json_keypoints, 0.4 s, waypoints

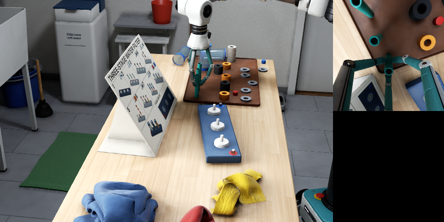R 597 -233 888, 0 0 -100, -34 94 0, 14, tips 0 -13 200, 11 7 201, -12 7 201. Base. Camera 1021 1438 1642, -16 -88 -46, -98 18 0
{"arm": {"points": [597.1, -232.7, 1007.8, 602.9, -249.0, 887.9, 591.5, -217.3, 887.8], "thumb": [0.0, -12.6, 200.5], "index": [11.5, 6.6, 200.7], "middle": [-12.1, 6.9, 200.6]}, "base": [0.0, 0.0, 0.000]}

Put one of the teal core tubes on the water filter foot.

{"arm": {"points": [596.7, -232.2, 1018.2, 600.3, -242.0, 898.2, 593.5, -223.1, 898.1], "thumb": [0.0, -6.6, 197.5], "index": [3.5, 2.6, 196.7], "middle": [-3.1, 1.9, 196.6]}, "base": [0.0, 0.6, 0.000]}
